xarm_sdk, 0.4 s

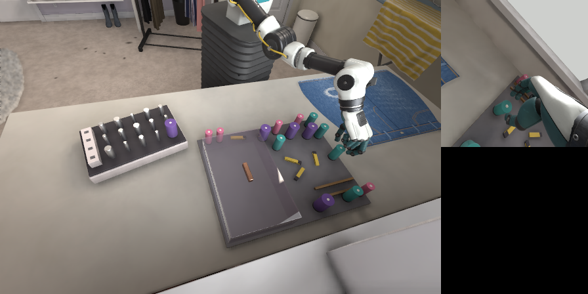R 765 -187 95, 0 0 -100, 100 -9 0, 40, tips 15 20 124, 24 74 125, 6 74 125, -10 40 66, -21 39 60. Base. Camera 818 -798 621, -43 39 -82, 59 81 8
arm.set_servo_cartesian([764.6, -186.7, 94.6, 179.8, -0.1, 84.8])
arm.set_gripper_position(350)
arm.move_thumb(15.2, 19.6, 124.1)
arm.move_index(23.7, 74.2, 125.4)
arm.move_middle(6.3, 74.1, 125.1)
arm.move_ring(-10.0, 39.9, 66.4)
arm.move_little(-21.4, 39.0, 59.7)
base.move(0.0, 0.0, 0.0)

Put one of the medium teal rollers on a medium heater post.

arm.set_servo_cartesian([764.0, -183.2, 62.1, 179.8, -0.1, 84.8])
arm.set_gripper_position(352)
arm.move_thumb(14.7, 18.7, 124.2)
arm.move_middle(6.3, 74.0, 125.2)
arm.move_ring(-10.1, 40.1, 65.6)
arm.move_little(-20.9, 38.9, 59.5)
